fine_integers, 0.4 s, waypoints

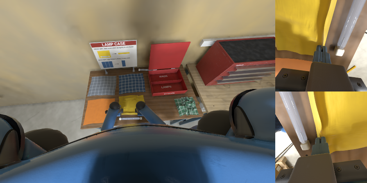R 308 -51 28, 0 0 -100, 100 -8 0, 2. L 325 143 27, 0 0 -100, -100 7 0, 2. Base. Head -6 63. Camera 94 -6 920, 45 -5 -89, -10 -99 0
30769,-5147,2807,-23019,-21344,11,187,32490,14349,2680,21469,-22934,0,193,0,0,0,-1016,10978

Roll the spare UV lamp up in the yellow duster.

29125,-5418,4196,-23014,-21349,19,216,30838,14402,4032,21463,-22928,-22,36,12,2,1,-1023,10976
